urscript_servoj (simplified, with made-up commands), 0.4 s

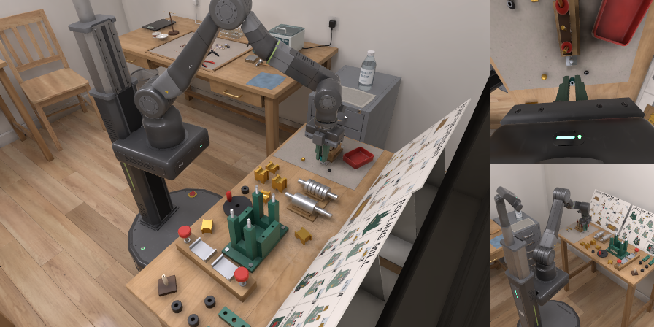R joints -15 52 68 0 60 -66, 653 94 47, -1 0 -100, 99 -16 -1, 10. Torso joints 413. Base. Camera 900 -751 753, -42 64 -64, 87 49 -7
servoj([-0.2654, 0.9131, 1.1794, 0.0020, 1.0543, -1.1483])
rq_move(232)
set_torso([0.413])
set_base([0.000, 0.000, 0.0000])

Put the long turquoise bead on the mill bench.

servoj([-0.2639, 0.9498, 1.1971, -0.0001, 0.9983, -1.1484])
rq_move(255)
set_base([0.000, 0.000, -0.0001])
